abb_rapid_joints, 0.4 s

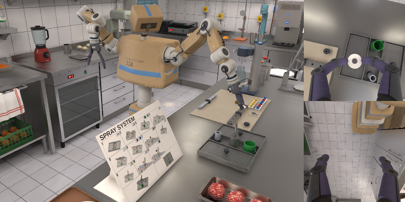R joints 150 26 -110 119 -71 49 92, 288 -192 289, 0 0 -100, 0 100 0, 126, tips 0 -74 146, 0 74 147. L joints -5 139 -50 98 -37 15 -67, 161 759 187, -7 45 -89, 97 25 5, 29, tips 0 24 130, 0 -22 130. Torso joints 550. Base. Camera 1484 1074 774, -76 -52 -40, -57 82 1
T_ROB_R: MoveAbsJ [149.6,26.4,-109.5,119.3,-70.8,49.5,92.4], vmax, fine, tool0;
T_ROB_R: g_MoveTo 126.1;
T_ROB_R: Set_thumb [0.0,-74.4,146.1];
T_ROB_R: Set_index [0.0,73.6,146.7];
T_ROB_L: MoveAbsJ [-5.3,138.9,-50.3,98.3,-36.7,15.3,-67.0], vmax, fine, tool0;
T_ROB_L: g_MoveTo 29.3;
T_ROB_L: Set_thumb [0.0,24.0,129.7];
T_ROB_L: Set_index [0.0,-21.9,130.5];
Set_torso [549.7];
Set_base [0.0,0.0,0.0];

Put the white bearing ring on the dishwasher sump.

T_ROB_L: MoveAbsJ [-10.9,134.0,-39.3,98.5,-33.1,-2.1,-85.2], vmax, fine, tool0;
T_ROB_L: g_MoveTo 14.4;
T_ROB_L: Set_thumb [0.0,21.8,128.8];
T_ROB_L: Set_index [0.0,-16.4,128.5];
Set_base [0.1,0.0,0.0];
